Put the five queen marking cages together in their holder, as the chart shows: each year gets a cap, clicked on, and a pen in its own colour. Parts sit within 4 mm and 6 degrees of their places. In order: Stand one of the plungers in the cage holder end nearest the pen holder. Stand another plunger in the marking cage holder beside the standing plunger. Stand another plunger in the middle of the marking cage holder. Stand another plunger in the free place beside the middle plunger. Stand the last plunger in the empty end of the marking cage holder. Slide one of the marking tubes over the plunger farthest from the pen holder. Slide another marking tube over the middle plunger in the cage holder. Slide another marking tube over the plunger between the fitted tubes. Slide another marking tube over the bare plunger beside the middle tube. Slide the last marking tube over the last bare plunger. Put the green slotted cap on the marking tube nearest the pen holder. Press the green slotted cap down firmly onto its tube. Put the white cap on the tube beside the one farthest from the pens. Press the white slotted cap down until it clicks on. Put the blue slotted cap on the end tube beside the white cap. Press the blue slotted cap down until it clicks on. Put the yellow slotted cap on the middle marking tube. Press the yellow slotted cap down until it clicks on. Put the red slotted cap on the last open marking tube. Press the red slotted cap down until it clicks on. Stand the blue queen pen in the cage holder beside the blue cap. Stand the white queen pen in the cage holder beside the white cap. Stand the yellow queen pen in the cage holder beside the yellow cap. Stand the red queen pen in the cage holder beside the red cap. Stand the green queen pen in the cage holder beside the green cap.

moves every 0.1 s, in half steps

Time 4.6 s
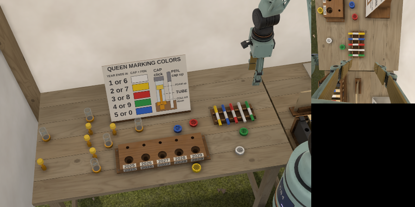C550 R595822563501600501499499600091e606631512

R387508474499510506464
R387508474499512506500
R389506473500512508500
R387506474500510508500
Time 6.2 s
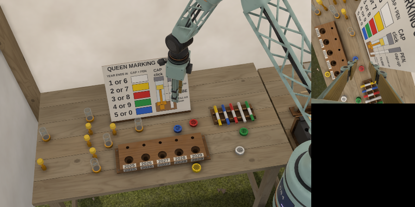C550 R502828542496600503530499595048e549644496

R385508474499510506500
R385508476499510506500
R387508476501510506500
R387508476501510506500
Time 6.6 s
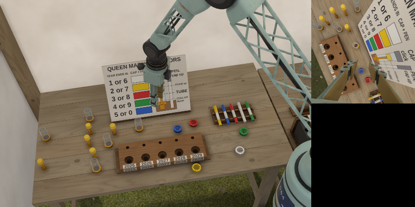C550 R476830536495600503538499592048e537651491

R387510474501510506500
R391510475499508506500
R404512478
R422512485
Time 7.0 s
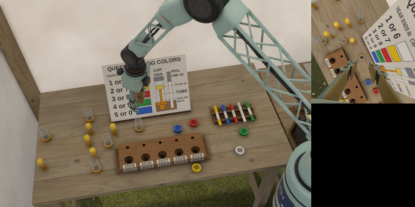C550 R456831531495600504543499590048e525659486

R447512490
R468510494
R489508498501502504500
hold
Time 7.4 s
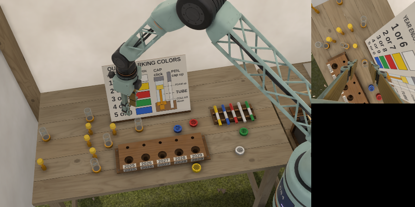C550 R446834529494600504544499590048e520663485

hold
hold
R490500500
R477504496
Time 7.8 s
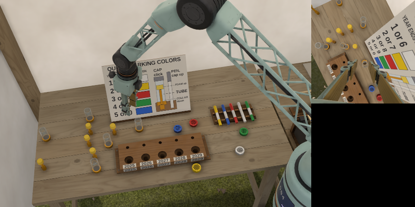C550 R445834529493600504544500590048e521662485

R455522491
R434542487
R422560485
R422566485500500502500
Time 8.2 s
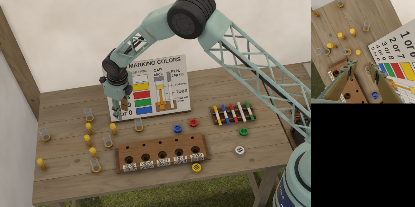C550 R433841527494600503544500590048e512673485

R430560487
R445552491
R469540496
R487526498
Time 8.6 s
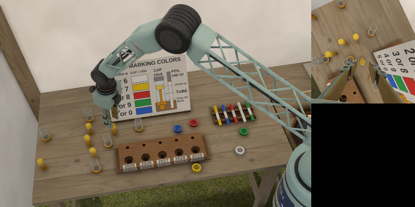C550 R422852525494600503544499590048e503686484

R498512500
hold
R500500500
hold
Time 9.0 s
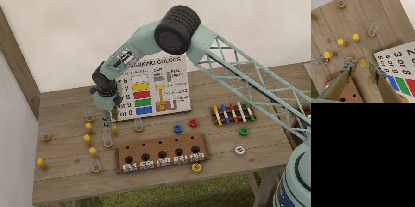C550 R422854525492600504544500590048e503686485

R500502500
R498510498
R498522498
R498534498
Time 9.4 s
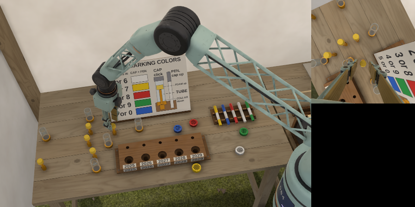C550 R421856524492600504544500590048e502687485

R500538500
R500530500
R498518500500500500472
R500508500
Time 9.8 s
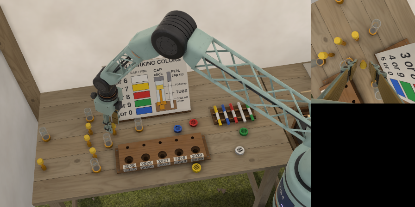C550 R421862524493600504544500590048e500692486

R500506500
hold
hold
hold
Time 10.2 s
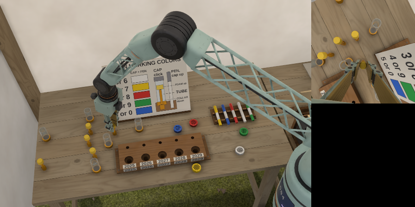C550 R421863524493600504544500590027e500692486

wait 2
R500486500
R508472498
R535462489
R563462479500502500500
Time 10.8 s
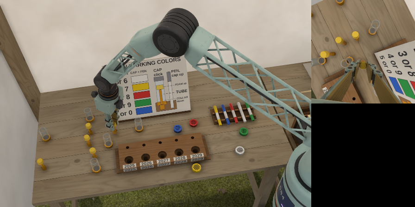C550 R424858524492600504544500590027e502687485

R590466470
R604472467498504498500
R609482466497504495500
R611486466497504495500
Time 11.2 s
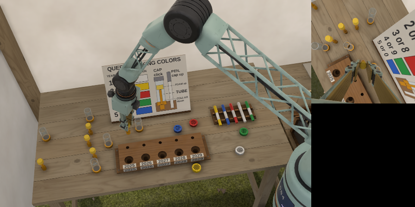C550 R444852517490599505546500589027e512671482

R611486464
R613486463497504495500
R611486466496504493500
R609488466496504493500
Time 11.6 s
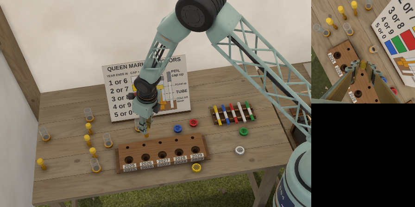C550 R467849509490599505549501587027e521659481

R611488464499504494500
R611488464499504494500
R611488464499504494500
R611488466497504495500
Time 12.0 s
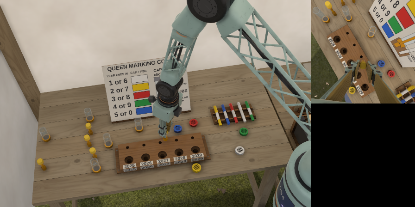C550 R489847502491599505551500586027e529650479

R611490466497504495500
R609494466497504496500
R605504465
R594516469497502496500
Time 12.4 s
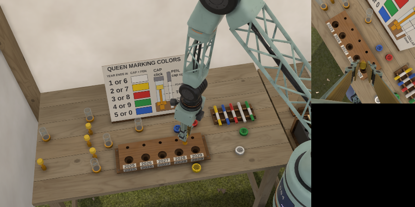C550 R512846494491599505553500585027e536645480

R567534479497502495500
R539548490
R514546497
R504532499500500498500
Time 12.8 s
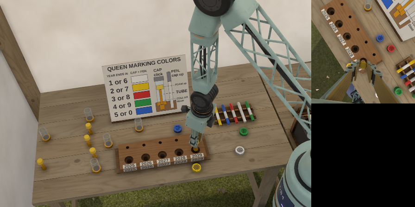C550 R522854491493600504554500584027e532651485

R502514500
hold
R500500500
hold
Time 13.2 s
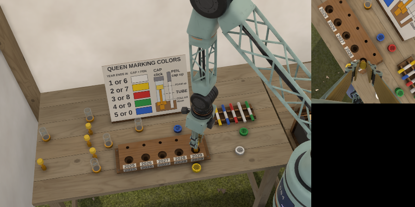C550 R522855491493600504554500584027e530653486

hold
hold
R500502500
R498506502
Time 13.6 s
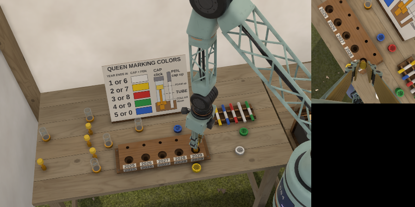C550 R522856491494600504554500584027e530653486

R496508503
R498510500
R500510500
R500510500
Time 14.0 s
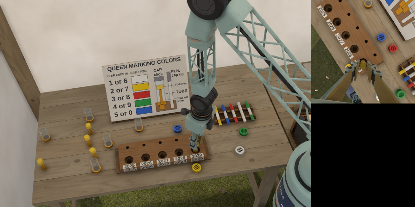C550 R521858491494600504554500584027e529655487

R500510500
R500510500
R500510500
R500508500
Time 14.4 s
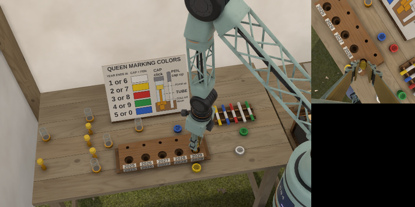C550 R522860491494600504554500584027e527657488

R500506500
R500504500
hold
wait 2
R500500500500500500510
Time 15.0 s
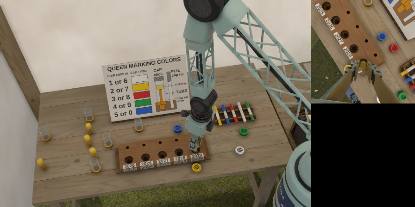C550 R522861491494600504554500584027e526658488

R500500500500500500509
hold
hold
hold
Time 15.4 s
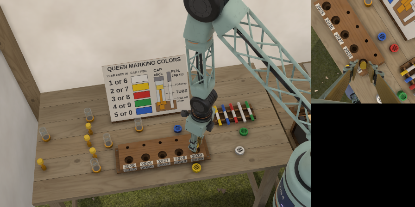C550 R522861491494600504554500584036e526658488

hold
R500492500500500500512
R500478500
R486462503
R465452509
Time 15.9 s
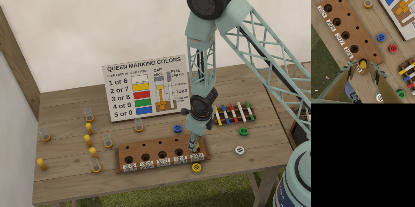C550 R521858491493600504554500584048e529654486

R436456517500500502500
R409470522500504502500
R391486528501506504500
R385494529501506504500
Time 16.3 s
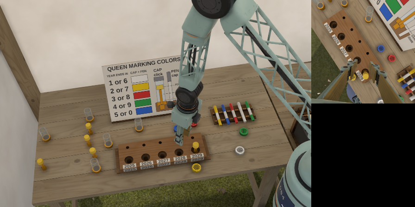C550 R507850495493600504555500583048e530650480

R387498528501508506500
R387500527502508508500
R387502527502508508500
R387502528502510508500
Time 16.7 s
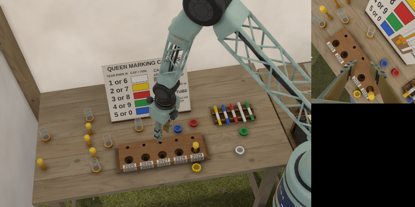C550 R481849502491599505560501580048e524654479

R385502527502510508500
R385502527502510510500
R387502528502510510500
R387502528504510509500
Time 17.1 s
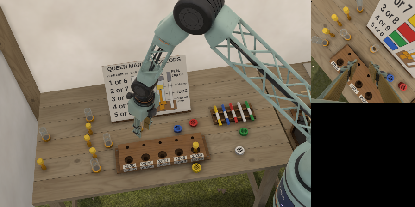C550 R457850508489599506566503575048e517662478

R387502527504510509500
R387502527506510509500
R388504530505512507500
R386504531507512507500
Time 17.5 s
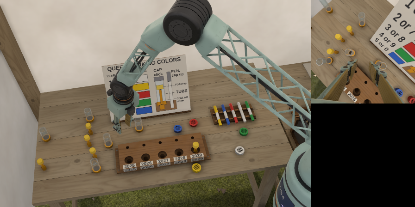C550 R434850514487599509572503570048e509671477

R387502528509512506500
R385502529510512508500
R388504530512512508500
R390506530512512508500
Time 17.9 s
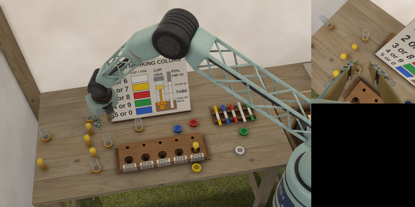C550 R411850521487598515578501563048e500684476

R397508527511510506500
R411510524
R436514519
R465518511505500507500
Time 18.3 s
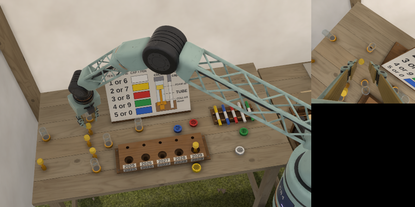C550 R393852525488597519581499559048e492699475

R489518504
R498510500
hold
hold
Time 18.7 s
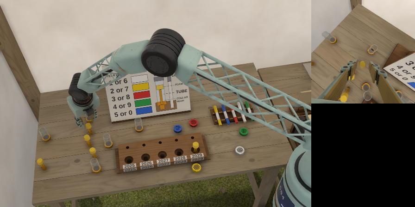C550 R391854526485597521581500559048e491700475

R498512500
R496524501
R498536500
R500538500
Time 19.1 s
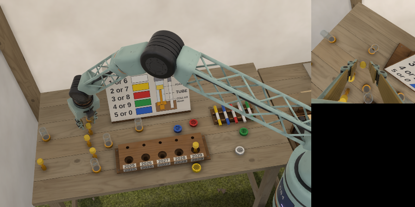C550 R391858526485597521581500559048e490703475

R500530500
R498520500500500500472
R500508500
hold
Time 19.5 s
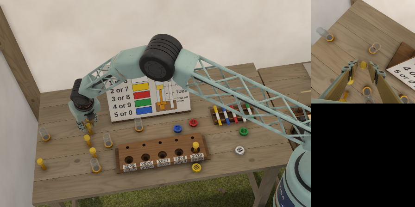C550 R390863526485597521581500559037e489706476

R502502500
hold
R500502500
R500502500500500500492
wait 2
R502486500
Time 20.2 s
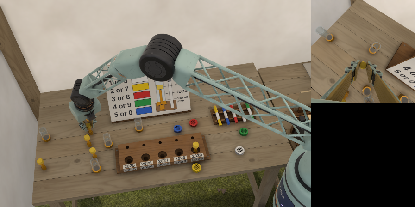C550 R391863526485597521581500559027e489706476

R508472498
R536460495498500500500
R567460491494500501500
R596466489491498504500
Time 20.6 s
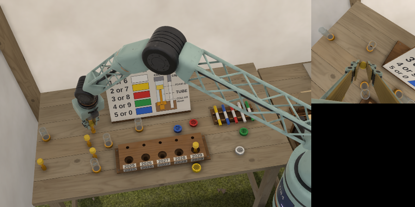C550 R397856525483596520581501559027e493696475

R611470486488496502500
R618480487488496500500
R617482485487498498500
R617484485489498496500
